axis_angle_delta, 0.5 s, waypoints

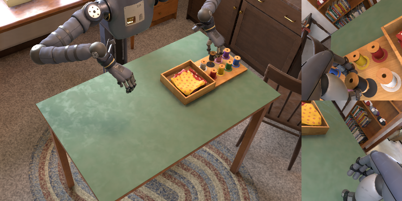R 472 -275 173, 7 5 -100, 81 57 9, 29, tips 15 25 124, 21 69 125, 4 69 125, -13 70 121, -27 72 110. L 459 295 94, 1 0 -100, -97 -23 -1, 27, tips 15 -25 124, 24 -68 126, 6 -67 125, -11 -43 56, -22 -42 51. Base. Camera 1394 -838 1310, -52 40 -75, 57 82 4

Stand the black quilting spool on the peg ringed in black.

right position: 0.0 0.0 0.0; gripper: 2.9; thumb: 0.0 0.0 0.0; index: 0.0 0.1 -0.1; little: 0.0 0.0 0.0
left position: 0.0 0.0 -1.3; rotation: -0.60 0.80 -0.11 0.1; gripper: 1.2; thumb: 0.1 -0.8 -0.2; index: -0.1 0.6 -0.2; middle: 0.0 0.2 -0.1; ring: 0.0 0.0 0.0; little: 0.0 0.0 0.0
base: 0.0 0.0 0.0
